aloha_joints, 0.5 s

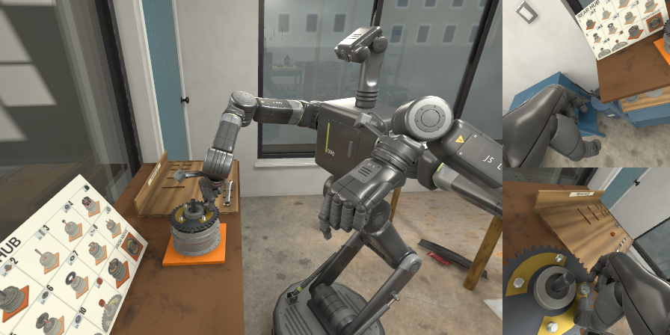R joints 103 2 -112 68 92 -108 151, 514 -72 124, 0 0 -100, -1 -100 0, 16, tips 17 26 106, 17 69 108, 6 44 74, -10 40 66, -21 40 58. L joints 77 85 -40 126 87 -91 39, 361 360 300, 0 -1 -100, -100 1 0, 33, tips 15 -14 124, 15 -80 125, 6 -43 74, -10 -40 66, -21 -39 60. Torso joints 316. Base. Camera 672 671 617, -35 -83 -43, -92 39 0
[1.349, 1.481, -0.692, 2.193, 1.513, -1.595, 0.677, 0.34, 0.015, -0.014, 0.124, 0.015, -0.080, 0.125, 0.006, -0.043, 0.074, -0.010, -0.040, 0.066, -0.021, -0.039, 0.060, 1.792, 0.038, -1.956, 1.185, 1.602, -1.876, 2.639, 0.16, 0.017, 0.026, 0.106, 0.017, 0.069, 0.108, 0.006, 0.044, 0.074, -0.010, 0.040, 0.066, -0.021, 0.040, 0.058, 0.316, 0.000, 0.000, 0.000]

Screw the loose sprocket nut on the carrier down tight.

[1.349, 1.481, -0.692, 2.192, 1.513, -1.595, 0.676, 0.34, 0.014, -0.013, 0.124, 0.015, -0.080, 0.125, 0.007, -0.043, 0.074, -0.010, -0.040, 0.066, -0.021, -0.039, 0.060, 1.891, 0.189, -1.995, 1.554, 1.363, -1.617, 2.245, 0.17, 0.017, 0.026, 0.106, 0.017, 0.069, 0.108, 0.007, 0.044, 0.074, -0.010, 0.040, 0.065, -0.021, 0.039, 0.059, 0.316, 0.000, 0.000, 0.000]
